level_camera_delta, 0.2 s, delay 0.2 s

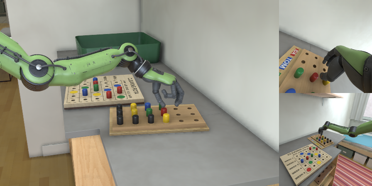R 99 419 1028, 22 97 -3, 96 -22 -15, 31, tips 15 24 124, 24 70 125, 6 70 126, -10 40 66. Base. Camera 1299, 0 35 94, 100 1 0

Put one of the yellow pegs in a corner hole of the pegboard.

R501501502500500500499t499500500i500499500m500499500r500500500 B474500487
